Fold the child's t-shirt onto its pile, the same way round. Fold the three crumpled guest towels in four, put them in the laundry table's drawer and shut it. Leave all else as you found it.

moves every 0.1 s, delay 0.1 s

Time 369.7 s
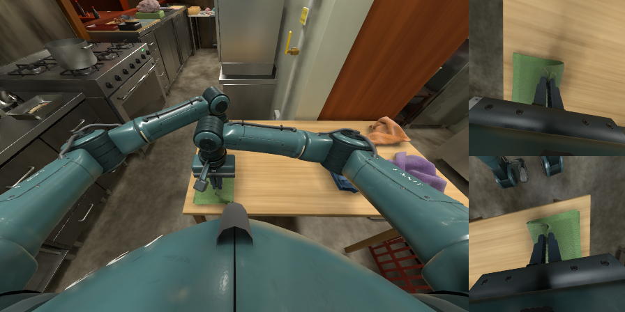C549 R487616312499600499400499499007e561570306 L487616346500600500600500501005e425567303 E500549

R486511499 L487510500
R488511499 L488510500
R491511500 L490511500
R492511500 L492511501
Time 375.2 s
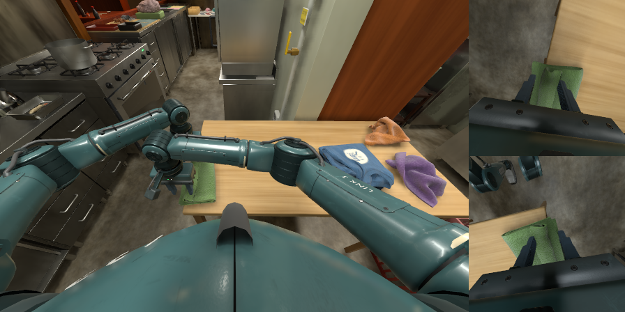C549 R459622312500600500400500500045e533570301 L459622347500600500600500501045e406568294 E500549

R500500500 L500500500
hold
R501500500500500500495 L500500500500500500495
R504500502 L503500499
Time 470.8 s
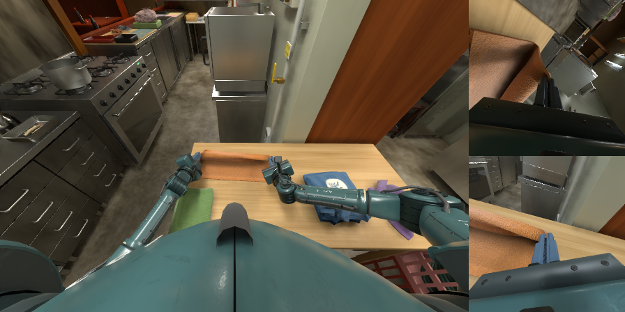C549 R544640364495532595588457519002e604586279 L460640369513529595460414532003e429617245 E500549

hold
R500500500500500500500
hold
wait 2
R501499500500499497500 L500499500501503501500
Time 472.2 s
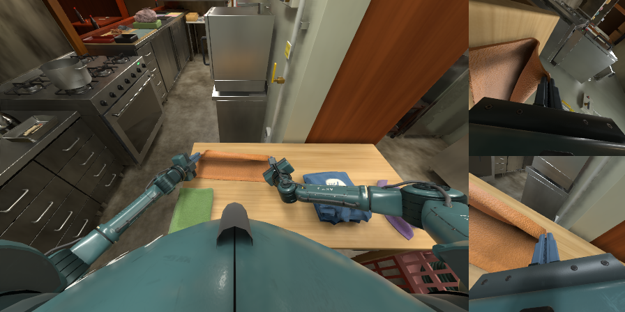C549 R544640363494534594569434529002e605582282 L460640368540527588475411539003e407606255 E500549

R500501498499495486500 L499501498502515503500
R500501497499495486500 L499502498502515503500
R500502497499494486500 L499502498501515503500
R500502497499494485500 L499501497501515503500
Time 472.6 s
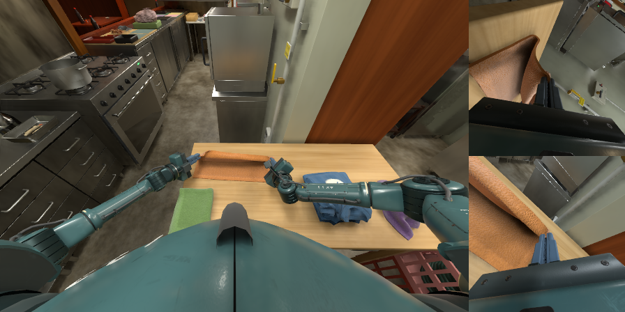C549 R544641362494537593551421535002e605580284 L460641367557527577488410541003e398596263 E500549

R500502496499494485500 L499502497501515503500
R500502496500494486500 L500502497501515503500
R501503496499495487500 L500502497501514503500
R500504496496496489500 L500502496501514503500
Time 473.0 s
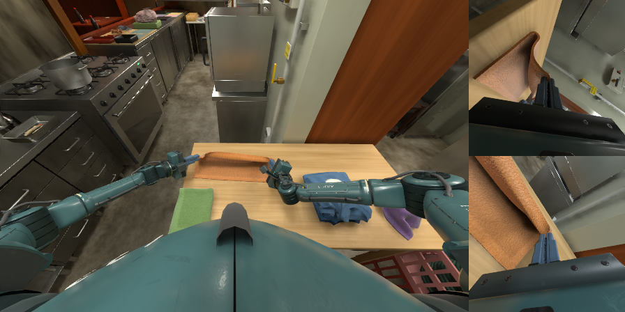C549 R544642360494539592530413539002e605578286 L460641366572528563500409540003e396588271 E500549

R500504495494496493500 L500502496501514502500
R499508492491497497500 L499503496501513503500
R500511491489499500500 L500504495501511503500
R500512491488500502500 L500510491499510503500
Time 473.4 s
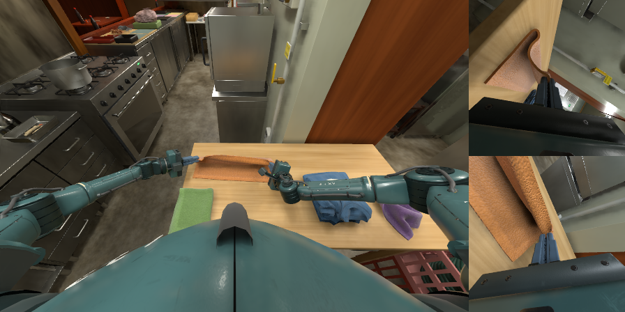C549 R544645357493551586523417551002e605575287 L460643364582530549511408538003e398585277 E500549

R500513490489500502500 L500516487498510504500
R499513490491499501500 L499519486498508504500
R499510492492499501500 L500518487498507503500
R500505496 L500511492
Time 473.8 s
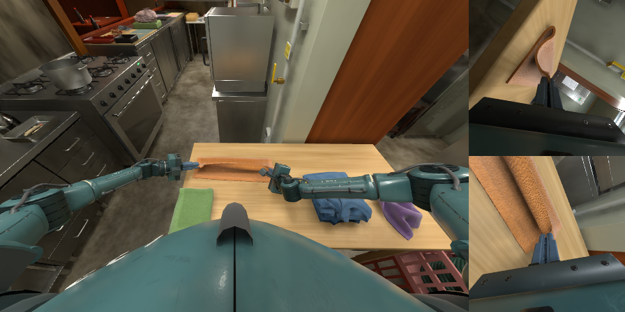C549 R544651353491562578524426562002e606574287 L460650358586536537521410539003e401586279 E500549

R500502499498500501500
R500501499 L500500499
hold
hold
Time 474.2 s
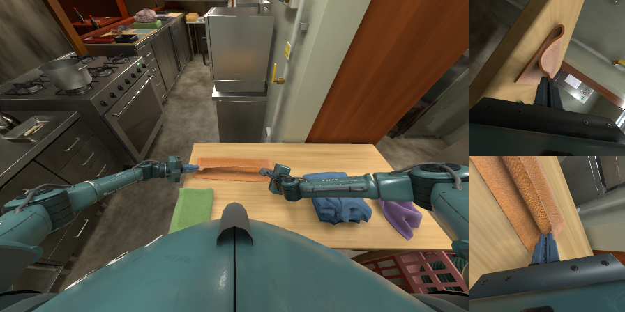C549 R544651353490564577525427564002e606574287 L460651358586536536521410539003e401586279 E500549

hold
hold
hold
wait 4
R500501498 L499502497
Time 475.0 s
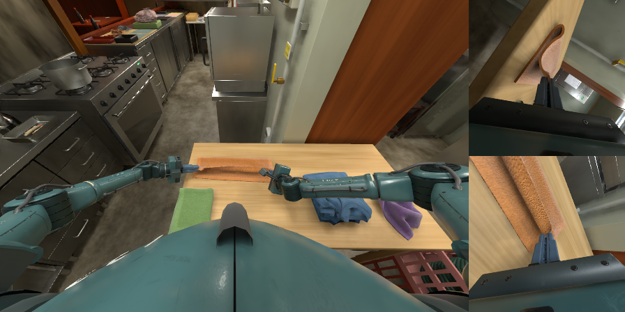C549 R544651353490563577525427564002e606574287 L460651358586536536521410539003e401586279 E500549

R501502496500500499500 L499504493
R501502494 L499505492500501501500
R501502494 L499504493
R501503495499499499500 L499504494499502502500
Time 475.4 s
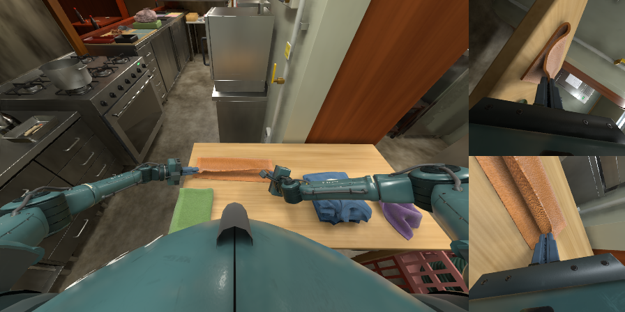C549 R544652351491563577525427563002e607574286 L459653355586537535522410539003e400587277 E500549

R501503496 L499504497498503503500
R501503496499499499500 L499504498498503504500
R501503496499499498500 L499504498498503504500
R501503497499498498500 L499503499498503504500
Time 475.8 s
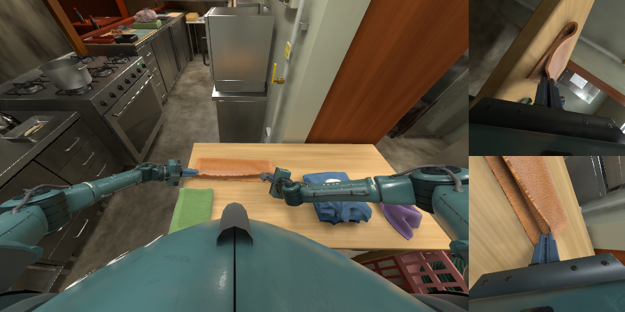C549 R544653349491564576522427565002e607574286 L459655353586541530528413540003e400586279 E500549

R500503498499498498500 L499503499498503504500
R501503499499498498500 L499502499499503504500
R500502499499498498500 L499502499499503504500
R501502499499499498500 L500501500499503503500
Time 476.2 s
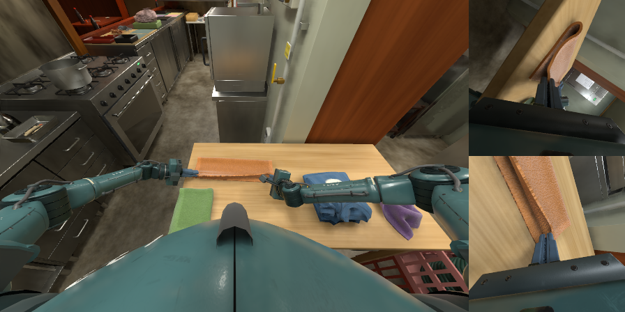C549 R544654348490565575518427566002e607574286 L459656353585547526535415540003e401584281 E500549

L500501500499502502500
R500501500499500499500
L499500500499500501500
hold
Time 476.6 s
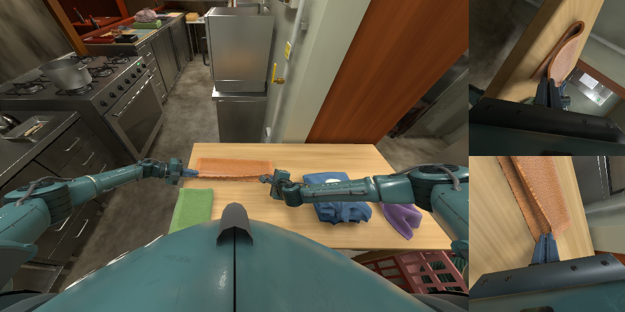C549 R544655348491566574517427567002e606574287 L459656353584548524537416541003e401583282 E500549

hold
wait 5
R501499500500500500510 L500499501500500500510
R501499501500500500511 L501498501
R501498502 L501497501
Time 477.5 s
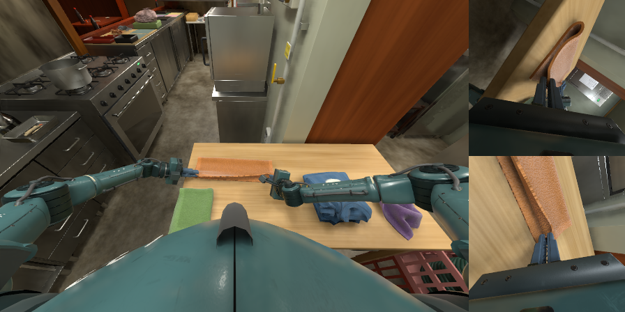C549 R545655348491566574517427567013e606574287 L459655353584548524537417541013e401583282 E500549

R500498502500499500507 L501498501500500500507
R500498502 L501498501
R501498502 L502498501
hold
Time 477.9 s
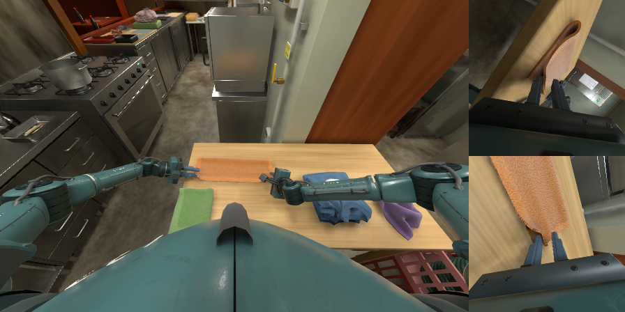C549 R545654349490566574516427567020e607573287 L460654354584548524536417541020e401583282 E500549

hold
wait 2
R500498498 L498498499
R500496496 L495497499
R501494494 L493496499
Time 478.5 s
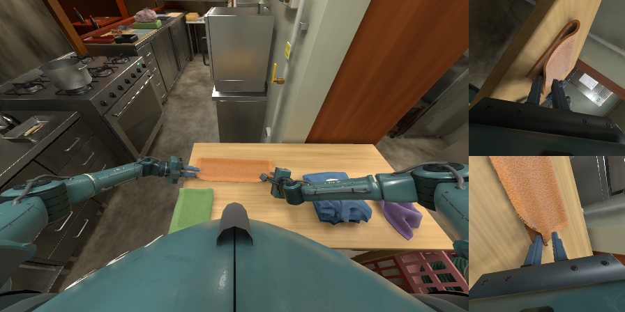C549 R545653348490566574516427567020e607573287 L459654353584549524537417541020e400582282 E500549

R501493494 L493495498
R500492493 L492493497
R501491493 L491492497
R501490492 L492492498
